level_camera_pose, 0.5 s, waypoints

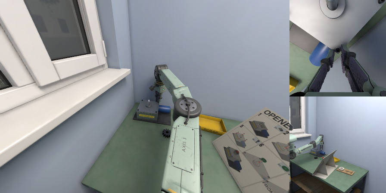R 113 432 666, 2 100 6, -45 -4 89, 16. Base. Camera 535, 0 51 86, 100 0 0
R528608417502600506455496589016 B500500500

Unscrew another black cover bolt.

R528608415502600505562495578016
